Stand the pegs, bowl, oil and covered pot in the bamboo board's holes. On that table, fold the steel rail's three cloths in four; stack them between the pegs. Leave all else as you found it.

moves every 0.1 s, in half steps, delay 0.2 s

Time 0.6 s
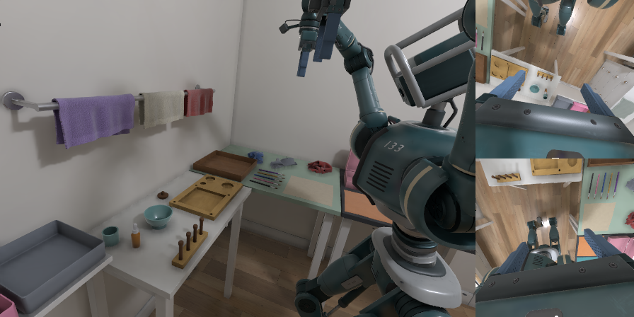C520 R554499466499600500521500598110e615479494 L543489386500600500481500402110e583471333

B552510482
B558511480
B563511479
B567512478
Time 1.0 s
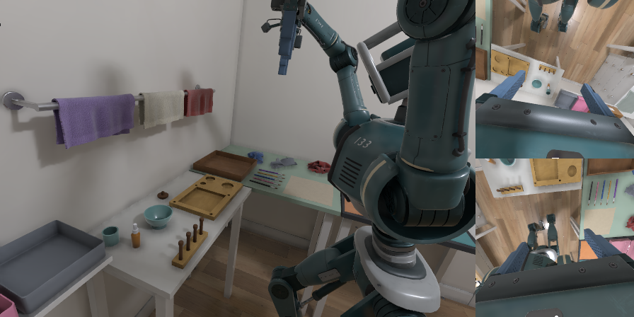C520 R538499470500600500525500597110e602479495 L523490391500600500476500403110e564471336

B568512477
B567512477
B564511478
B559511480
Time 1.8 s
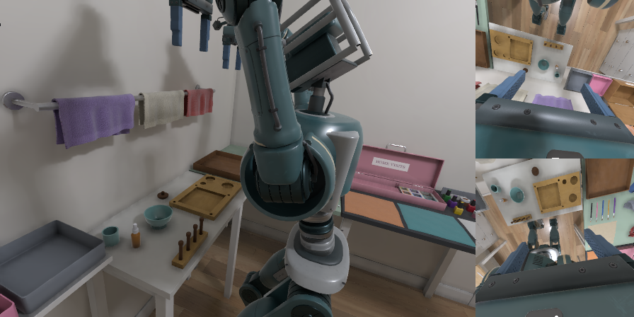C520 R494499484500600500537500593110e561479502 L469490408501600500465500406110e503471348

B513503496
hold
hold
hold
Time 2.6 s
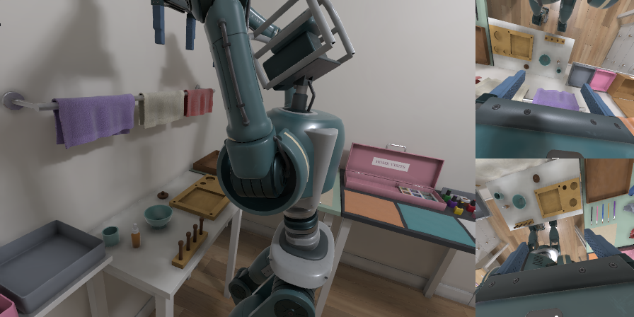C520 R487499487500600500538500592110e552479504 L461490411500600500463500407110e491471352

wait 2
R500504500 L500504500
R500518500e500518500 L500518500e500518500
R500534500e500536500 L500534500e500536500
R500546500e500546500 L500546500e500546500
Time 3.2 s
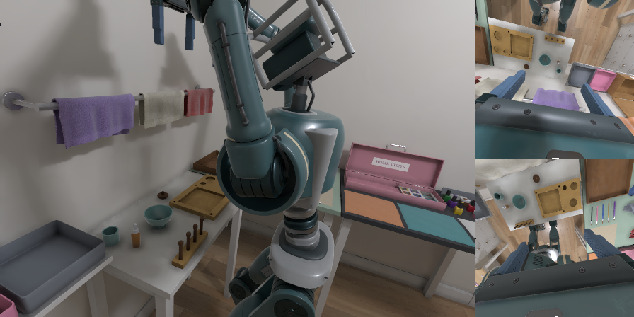C520 R487499487500600500538500592110e552480504 L461490411500600500463500407110e490471352

R500546500e501544502 L500548500e499544498
R500542500e500542500 L500542500e500542500
R500528500e498532496 L500526500e500534504
hold
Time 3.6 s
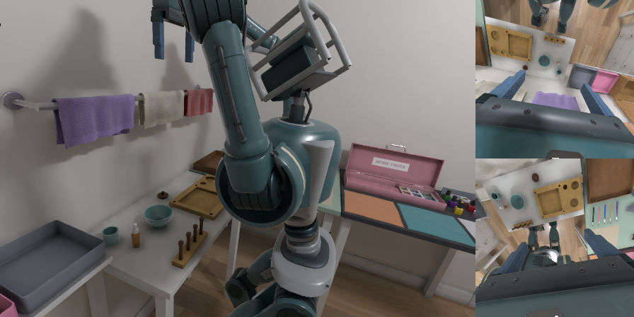C520 R487508487500600500539500592110e552488504 L461499411500600500463500407110e490479351

L500502500
hold
hold
hold
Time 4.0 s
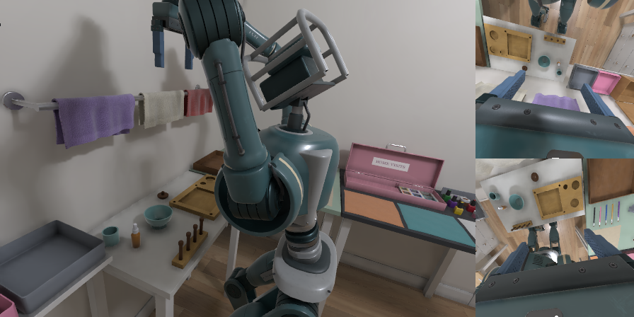C520 R487511487500600500538500592110e552492503 L461502411500600500463500407110e490483352

R501516493500500500460e498508513 L501518497500500500460
R500534482500500500460e496516522 L501538493500500500460e479510468
R497554472500500500460 L501560486500500500460e462522450
R495568464500500500460 L500574482500500500460e452530444
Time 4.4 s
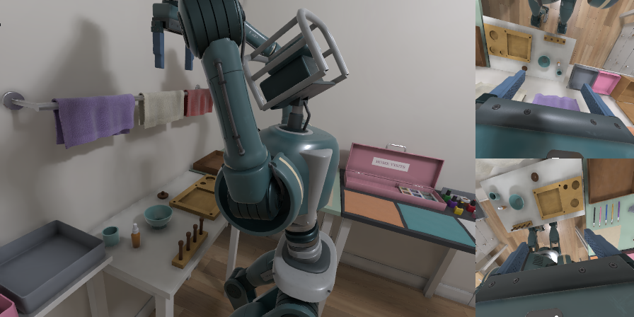C520 R487513487500600500538500592106e552492504 L461504411500600500463500407107e490483351

R496576462500500500460 L501582481500500500460e457530444
R498576462500500500461e489522526 L502582483500500500460e467528450
R498576462 L502584483e464532453
R497576463 L500584482502500499500e466534457
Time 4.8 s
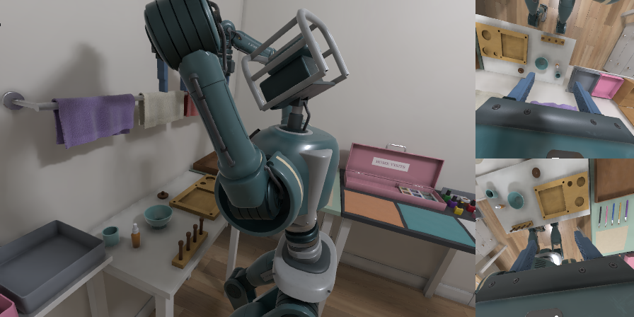C520 R486526480500600500538500592070e552495508 L461518408500600499463499407071e482488340

R496574462 L500584482
R497574461e474516511 L501584481e472534468
R497576461e466522513 L502584483e466538470
R496576462e468516508 L500584482
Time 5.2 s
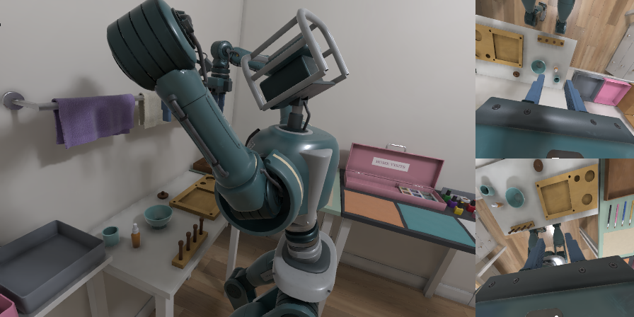C520 R486542472500600500538500592040e549498511 L462536404501600500463500407040e475495331

R496576462e470508498 L500582482501500502500
R497574461e469502492 L501582481
R497574461e465502489 L502584483
R497576463e461502487 L501584484
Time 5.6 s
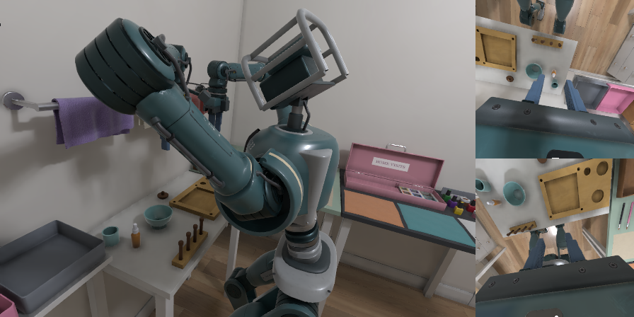C520 R485558463500600500538500592040e542501513 L462554400500600500463500407040e469502325

R497576463e457504482 L500584482
R496574462e454504477 L501584481
R496574462e450506474 L501584481
R497572463e449506472 L501580484
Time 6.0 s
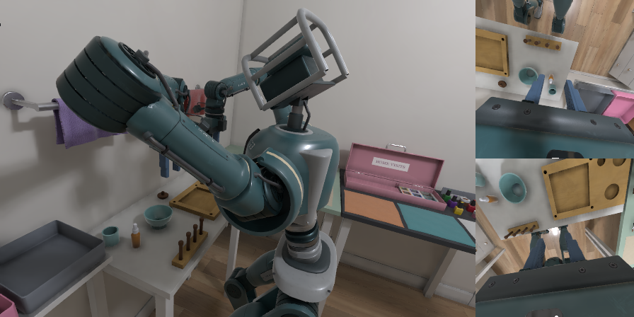C520 R484574455500600500538500592040e534502510 L463572397500600500463500407040e466507322

R498560470e457506475 L500566487
R498544479e469506480 L502548490
R501524488 L502524495
hold
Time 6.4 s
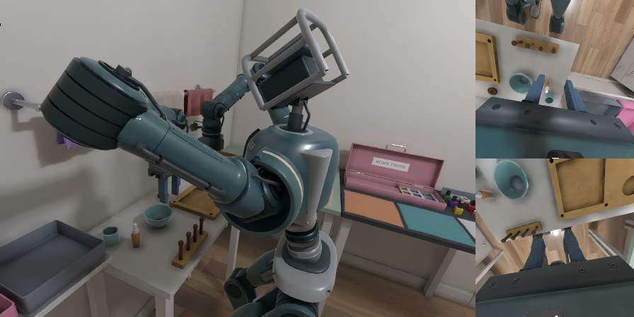C520 R484589448500600500538500592040e523503504 L463589393500600500463500407040e462512321

L500500500
hold
R499502498500500500490
R499512489
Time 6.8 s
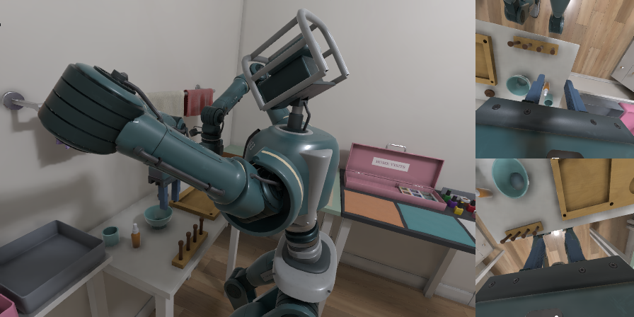C520 R484592446500600500538500592040e521504502 L463592392500600500463500407040e462513321

R498526479
R497544465
R496558454
R496564450e442514442
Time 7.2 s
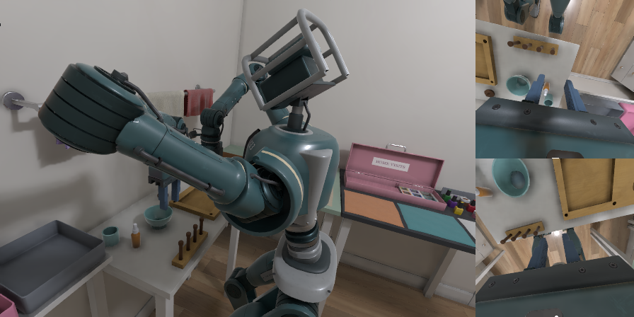C520 R483595444500600500538500593030e519504500 L463592392500600500463500407040e461513321

R496564450e445516439
R496564450e448522437
R499562451e452526439
R499550460e462524450
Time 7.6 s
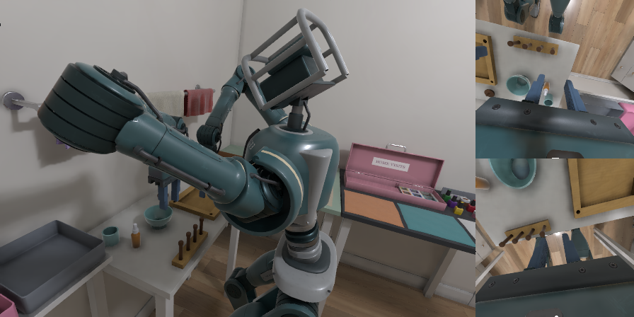C520 R483607434500600500538500593030e507507489 L463592392500600500463500407040e461513321

R498536471498498501500e474518464
R499520485e488510481
Re498502492
hold
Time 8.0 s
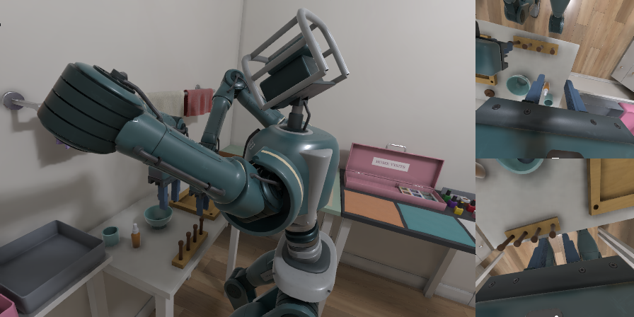C520 R483618425500600500537500593030e499512478 L463592392500600500463500407040e461513321

R500498500
R500500500
R500508500
R500518500
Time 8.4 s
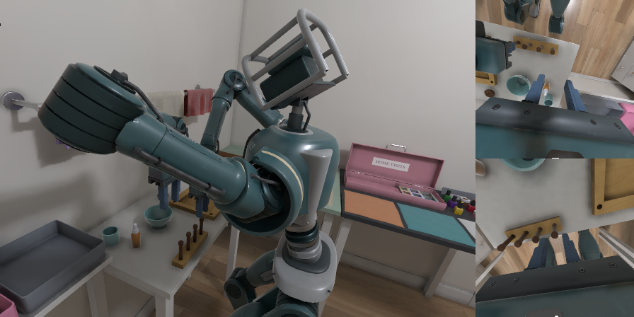C520 R482619424500600499537501593030e498512477 L463592392500600500463500407040e461513321

R500532500
R500540500502502499500
R500544500
R500542500
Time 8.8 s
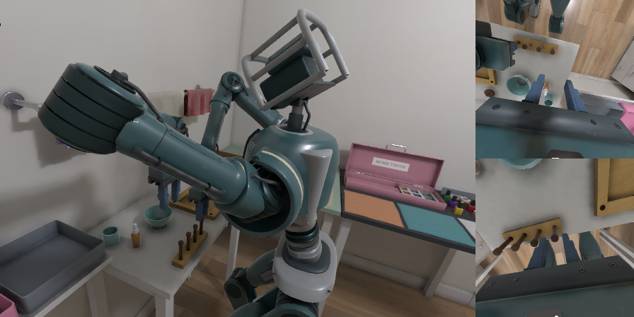C520 R482624424500600500537500593030e497514476 L463592392500600500463500407040e461513321

R498534501
R499526498e487522498
R500514500
hold
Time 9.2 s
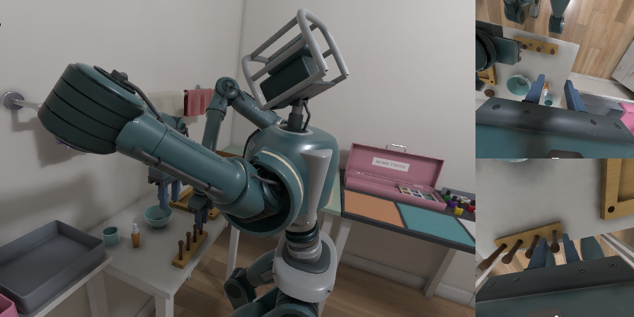C520 R482632424500600500538500593030e493519472 L463592392500600500463500407040e461513321

hold
hold
R500500500500500500494
hold
R500500500500500500494
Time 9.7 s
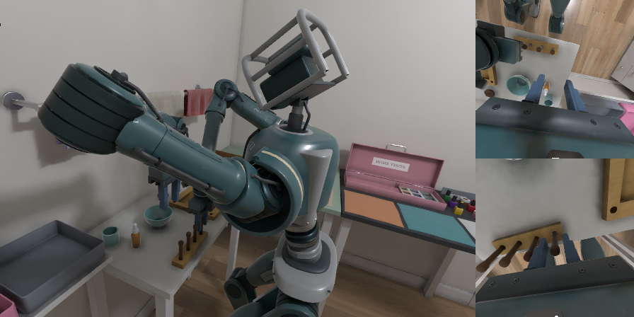C520 R482633424500600500538500593030e492521472 L463592392500600500463500407040e461513321

hold
R500500500500500500494
hold
R500500500500500500494
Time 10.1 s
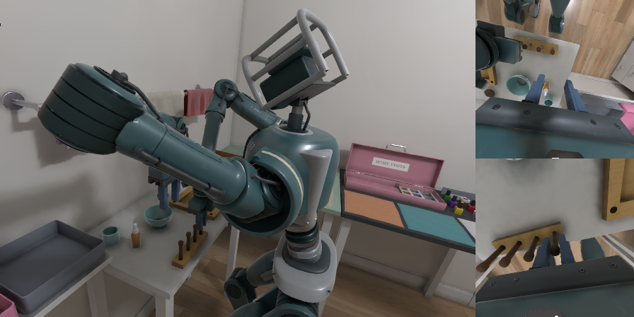C520 R482633424500600500538500593018e492521472 L463592392500600500463500407040e461513321

hold
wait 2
R500492500 L500500500500500500490
R500482500
R500472500
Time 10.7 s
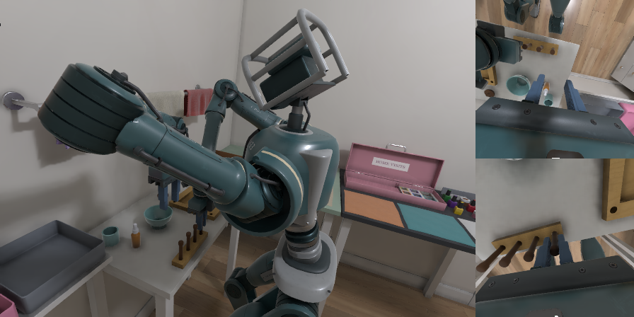C520 R482633424500600500538500593015e492521472 L463592392500600500463500407039e461513321

R500466500 L500502500
R500464500 L502502499
R499466503 L502502499
R496466518500498500500 L502502499
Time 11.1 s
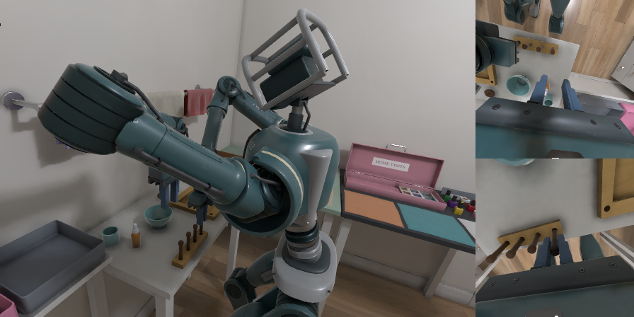C520 R482627425500600500538500593015e494518475 L463592392500600500463500407030e461514321

R491464539 L502504499
R488472563 L503504501
R487482582e535492570 L503504501
R484492590e537496571 L502506499
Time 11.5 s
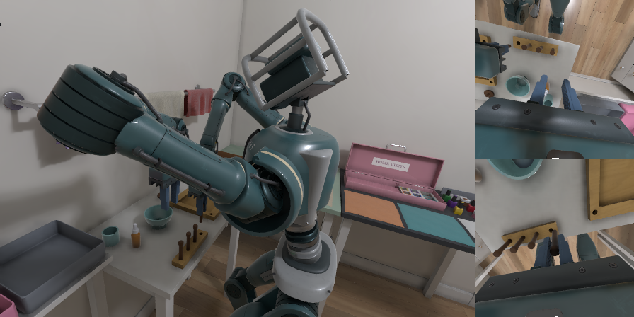C520 R481620430500600500537500593015e498514482 L464593392500600500463500407030e461514321

R482498591e537504571 L504508498
R482500595e540522581 L504510500
R482500598500500500500e547544597 L504514500
R482500602e553564605 L505518502e488512504
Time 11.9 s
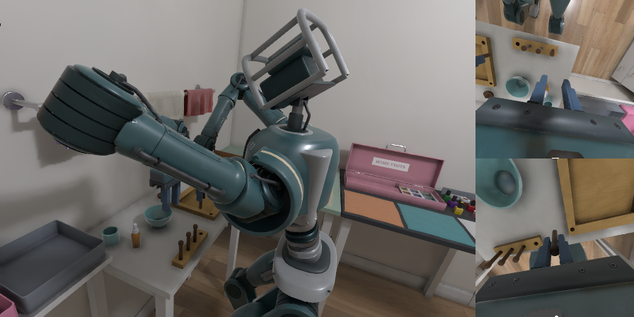C520 R478618449500600500537500593015e506514497 L464594392500600500463500407030e461514321

R481502605e559574600 L505520502e484518504
R481502605e560562579 L507522501e484520504
R480502603e557552560 L507526501e485518506
R480500599e551544545 L507528501
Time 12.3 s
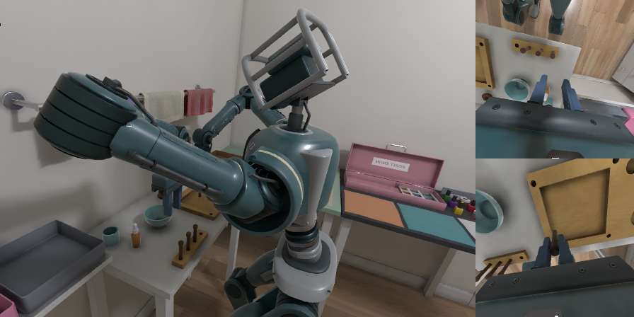C520 R474618471500600499537500593015e517526518 L465598392500600500463500407030e459516322

R479502597e542530532 L508532503
R479502588 L510534502
R479504581 L512536501
R479506572 L510538502e480524513
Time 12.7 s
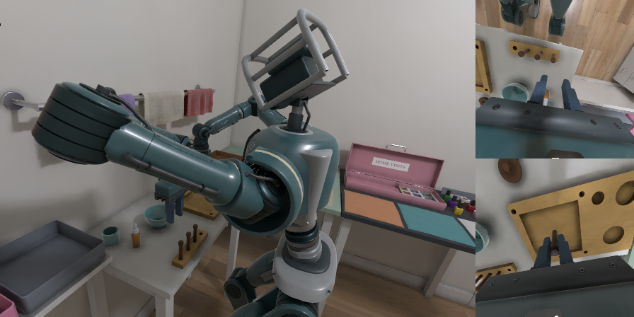C520 R470619492500600500537500593015e528535528 L467604392500600500462500407030e456519324

R480508565 L511540503e475536513
R480514556 L511542503
R482520548 L513542502
R485520535 L510536502502500499500
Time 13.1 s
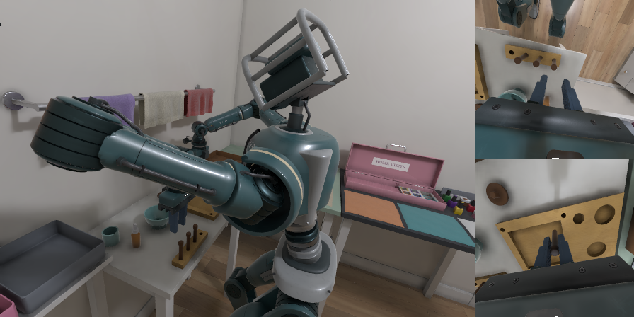C520 R466620507501600500537500593015e532538531 L470612393500600500462500407030e452524327

R488518524 L507526501e488524507
L503512501e492518502
R497502504 L501504502
R500500500
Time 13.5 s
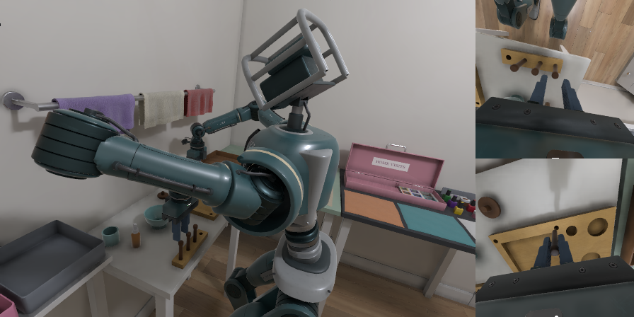C520 R463624514501600500537500593015e531541531 L471619393500600500462500407030e448528330

L500500500
R500502500
R503510501
R504518503
R504522503
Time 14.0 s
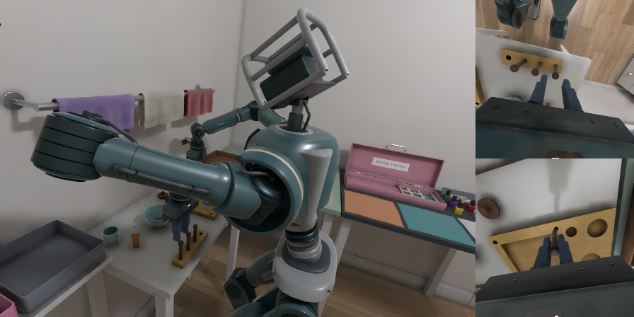C520 R463625514500600500537499593015e531541531 L471619393500600500462500407030e448529330

R503518501
R503510501
hold
hold
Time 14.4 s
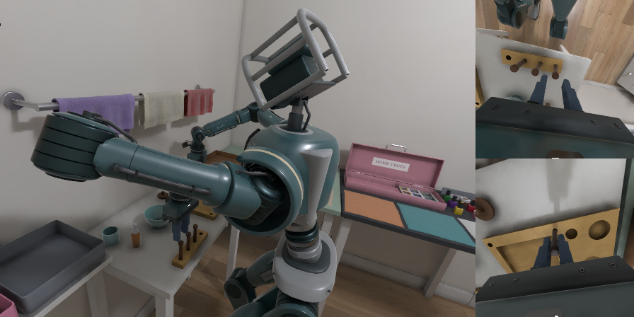C520 R464629514500600500537499593015e530543531 L471619393500600500462500407030e448529330

hold
R500508500
R500514500
R500518500
R497514499
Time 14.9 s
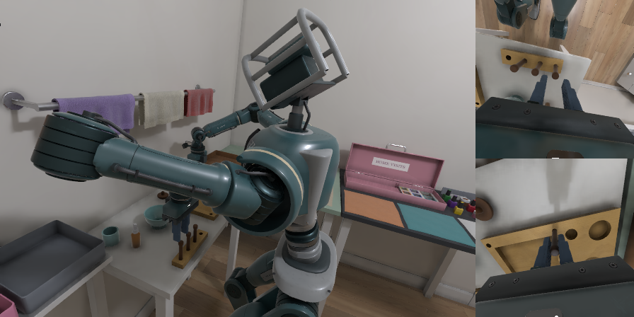C520 R464630514501600500537499593015e530543531 L471619393500600500462500407030e448529330

R500510500
R500504500
hold
hold
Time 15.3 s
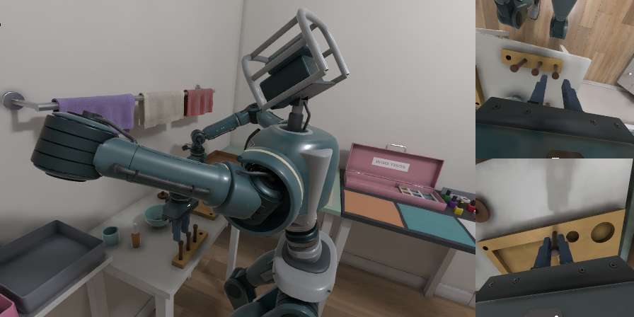C520 R464632514500600500537499593015e530545531 L471619393500600500462500407030e448529330

R500504500
R500508500
R500510500
R500510500
hold
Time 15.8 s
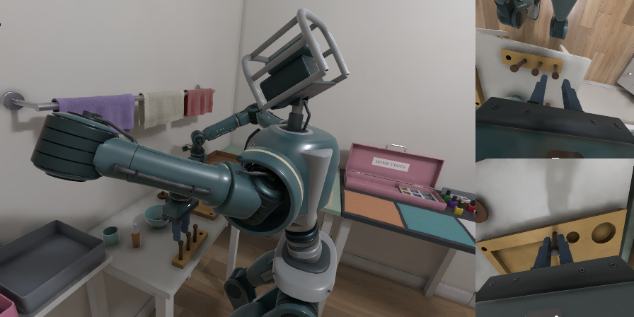C520 R464633514500600500537499593015e529545531 L471619393500600500462500407030e448529330

hold
R500508500498500501515 L498508501
R501506502 L500518500
R500498500 L500526500e489528506
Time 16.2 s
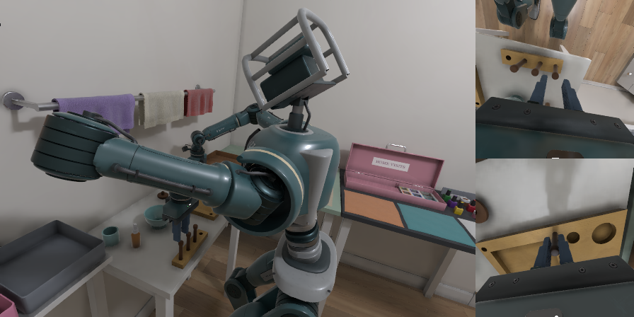C520 R464633514500600501537499593016e529545531 L471619393500600500462500407030e448529330

R500492500 L500530500e487540500
R500492500 L500532500e488538504
R500490500 L500532500
R500478500 L500528500
